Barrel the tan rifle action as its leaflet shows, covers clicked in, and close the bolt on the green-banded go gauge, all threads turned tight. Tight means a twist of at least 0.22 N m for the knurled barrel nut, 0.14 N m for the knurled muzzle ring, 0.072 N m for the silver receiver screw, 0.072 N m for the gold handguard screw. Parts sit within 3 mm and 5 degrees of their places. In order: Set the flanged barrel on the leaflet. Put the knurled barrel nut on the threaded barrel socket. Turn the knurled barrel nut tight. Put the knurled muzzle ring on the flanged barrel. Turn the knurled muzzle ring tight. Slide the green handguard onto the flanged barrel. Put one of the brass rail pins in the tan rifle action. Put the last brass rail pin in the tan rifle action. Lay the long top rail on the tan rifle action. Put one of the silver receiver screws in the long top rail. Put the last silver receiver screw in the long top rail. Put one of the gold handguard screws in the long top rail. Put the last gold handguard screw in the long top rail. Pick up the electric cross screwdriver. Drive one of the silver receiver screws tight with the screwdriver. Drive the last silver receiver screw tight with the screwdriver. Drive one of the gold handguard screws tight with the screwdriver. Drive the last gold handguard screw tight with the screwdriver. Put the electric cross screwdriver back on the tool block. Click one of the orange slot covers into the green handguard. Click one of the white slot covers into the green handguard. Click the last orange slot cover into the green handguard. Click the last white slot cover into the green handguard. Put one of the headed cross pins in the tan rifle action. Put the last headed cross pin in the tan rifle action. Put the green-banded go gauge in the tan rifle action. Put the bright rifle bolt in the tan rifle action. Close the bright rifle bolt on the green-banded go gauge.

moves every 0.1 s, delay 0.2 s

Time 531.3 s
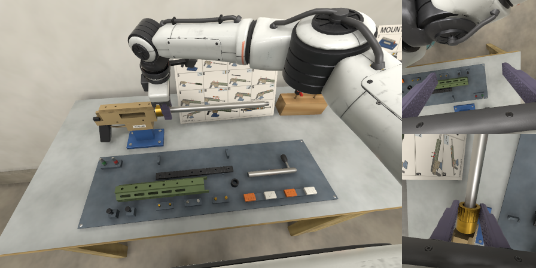C551 R472602356497596526509526404039e541528305 L433537247500600500400500490128e380490199 E494551

R501500500500500500500
R501497500
R501492499500501500500e501491499
R505487494498505500500
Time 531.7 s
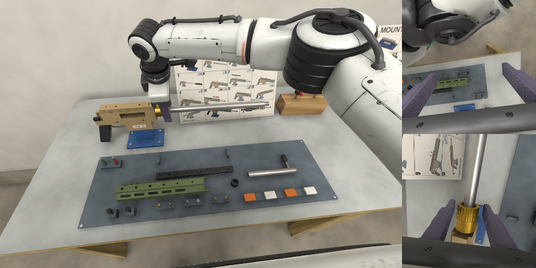C551 R472602356497597526510526404054e541528306 L433537247500600500400500490128e380490199 E494551

R511485487495511500500
R519487482491521501486
R528494476486531501500
R534501471482538501500
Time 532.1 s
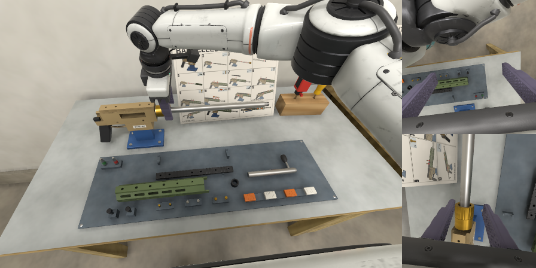C551 R475596352500598521497521402054e543524306 L433537247500600500400500490128e380491199 E494551

R537509470480543501500e527506505
R537513469479546501500e535509504
R537514469479547501500e542512503
R537513470479546501500
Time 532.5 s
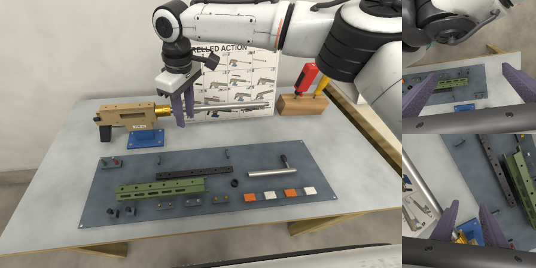C551 R490598340502600494441496419040e553524307 L433537247500600500400500490128e380491199 E494551

R536513470479546502500
R534513471478547502500
R534513472478547502500e562515482 Le500500499
R534513474479546501500
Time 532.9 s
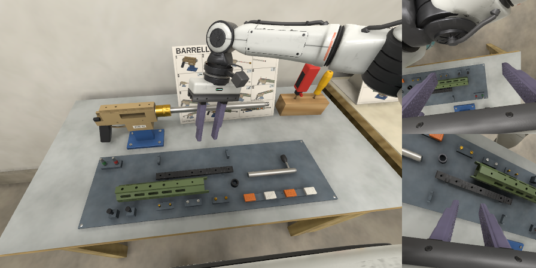C551 R506604326484593468404478482040e575531307 L433538247500600500400500490128e380491199 E494551

R533512475479546501500
R531514476479546502500
R529518477480544502500e553512455
R524520480483538501500e541506459
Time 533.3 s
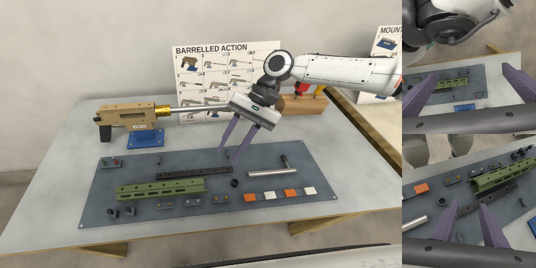C551 R520609315455581462419481555040e603537295 L433537247500600500400500490128e380491199 E494551

R517521485487529501500
R509518490491519501500
R503514494495510500500
R500510497498504500500
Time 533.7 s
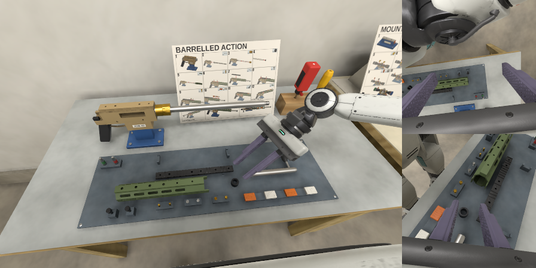C551 R530618307435571474461498592040e623541275 L433537247500600500400500490128e380490199 E494551

R500505499
hold
hold
R498503500
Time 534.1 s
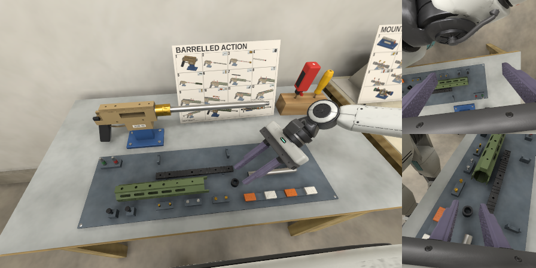C551 R530621306434571475465500594040e624542275 L433537247500600500400500490128e380490199 E494551

R496507499
R495513498
R493517497
R492519497
R493517498
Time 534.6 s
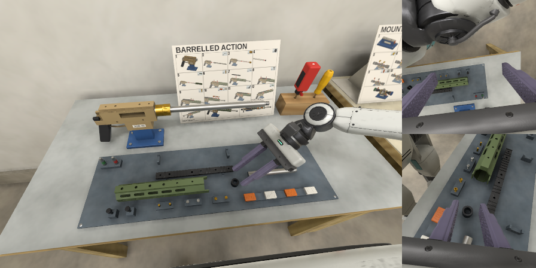C551 R528624305434571475465500594040e623543276 L433537247500600500400500490128e380490199 E494551

R495513498
R497508499
R499503500
R500501500
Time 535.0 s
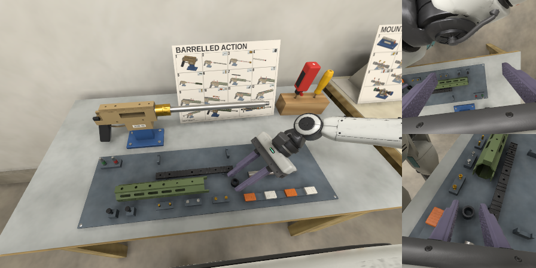C551 R525631304434571475464500593040e620547278 L433537247500600500400500490128e380490199 E494551

R500500500500500500460
hold
hold
hold
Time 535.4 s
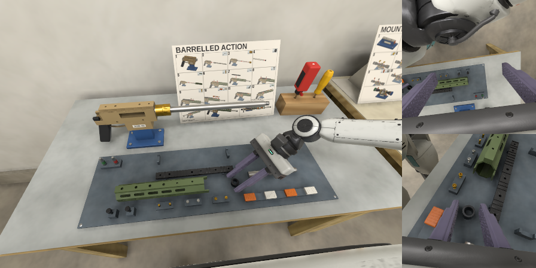C551 R525632304434571475464500593030e620547279 L433537247500600500400500490128e380490199 E494551

hold
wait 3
R500495500
R500489500
R501481502503498501500
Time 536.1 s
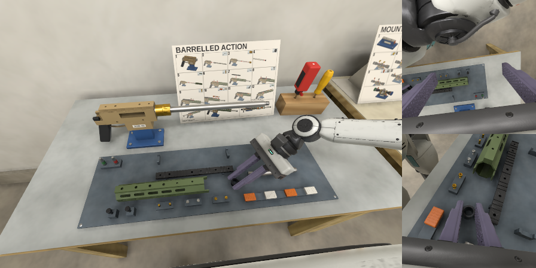C551 R525631304434571475464500593023e620547278 L433537247500600500400500490128e380490199 E494551

R501475505507495503500
R502473510514490506500
R504473516522484509500e507493491
R506479520529479511500e507496490
